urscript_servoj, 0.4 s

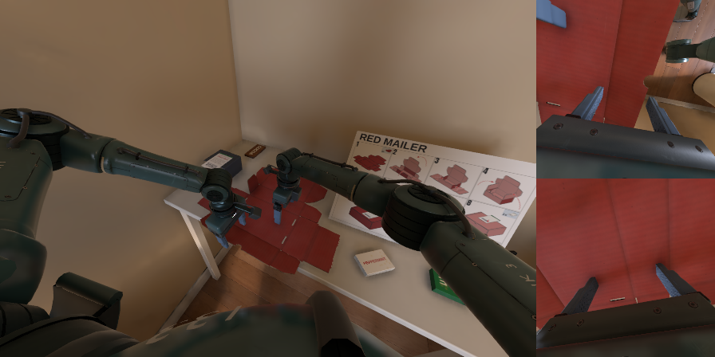R joints 77 -10 -95 45 83 -79 -20, 522 77 15, 0 0 -100, 97 -24 0, 101. L joints 99 51 -123 121 77 -62 -33, 378 206 30, 8 -3 -100, -96 25 -8, 76. Torso joints 351. Base. Camera 107 22 509, 73 21 -65, 27 -96 0
servoj([1.3519, -0.1690, -1.6601, 0.7918, 1.4558, -1.3814, -0.3460]) # right
rq_move(21) # right
servoj([1.7192, 0.8968, -2.1463, 2.1157, 1.3364, -1.0810, -0.5688]) # left
rq_move(80) # left
set_torso([0.351])
set_base([0.000, 0.000, 0.0000])

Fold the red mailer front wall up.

servoj([1.3158, -0.1860, -1.6760, 0.7504, 1.4482, -1.3527, -0.3746]) # right
rq_move(19) # right
servoj([1.7255, 0.8998, -2.1286, 2.1144, 1.2980, -1.0706, -0.5531]) # left
set_torso([0.350])
set_base([0.000, 0.000, 0.0003])
